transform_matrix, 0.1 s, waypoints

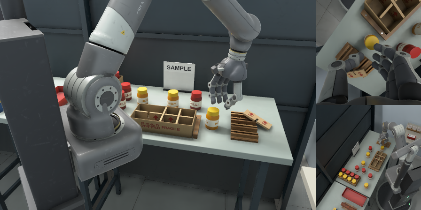R 571 4 121, -10 9 -99, 13 99 7, 24, tips 0 -25 176, 30 23 178, 0 22 178, -30 22 178. Camera -133 -603 591, 48 74 -48, 83 -55 -1
matrix: -0.986 0.128 -0.104 0.571 0.120 0.989 0.085 0.004 0.114 0.071 -0.991 0.121; gripper: 0.024; thumb: 0.000 -0.025 0.176; index: 0.030 0.023 0.178; middle: 0.000 0.022 0.178; ring: -0.030 0.022 0.178

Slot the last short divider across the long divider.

matrix: -0.957 0.273 -0.102 0.595 0.264 0.960 0.093 -0.015 0.123 0.062 -0.990 0.121; gripper: 0.025; middle: 0.000 0.023 0.178
